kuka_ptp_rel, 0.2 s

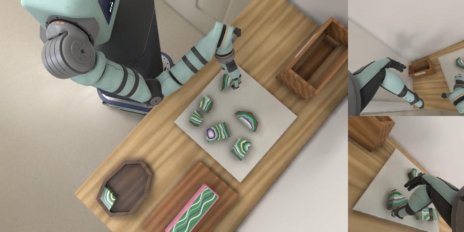R joints 39 7 -35 90 47 -146 141, 491 -96 66, 0 0 -100, 68 -74 0, 63, tips 12 2 105, 18 77 105, 3 77 105. L joints 132 45 -86 87 128 -100 101, 478 16 499, 0 0 -100, -100 0 0, 81, tips 13 10 103, 18 -89 104, 3 -90 105. Torso joints 324. Base. Camera 356 -422 1041, -4 14 -99, 98 21 -1

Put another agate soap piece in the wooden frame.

R: PTP_REL {A1 0.00, A2 -0.21, A3 0.17, A4 -0.14, A5 -0.03, A6 -0.24, A7 0.14}
L: PTP_REL {A1 -0.02, A2 0.07, A3 0.01, A4 0.06, A5 -0.01, A6 0.02, A7 -0.02}
